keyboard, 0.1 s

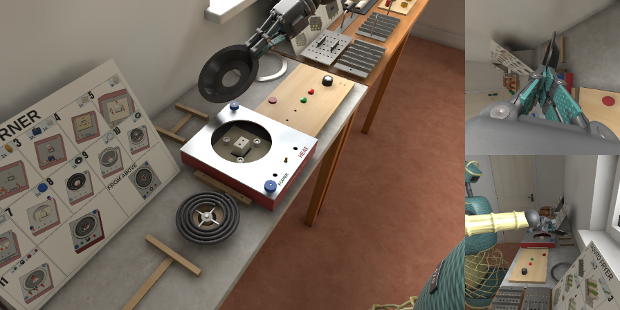R 62 470 799, -76 51 -41, 45 86 24, 3. Camera 664, 1 74 67, 100 -1 0

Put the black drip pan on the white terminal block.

> d1 s20 q3 x3
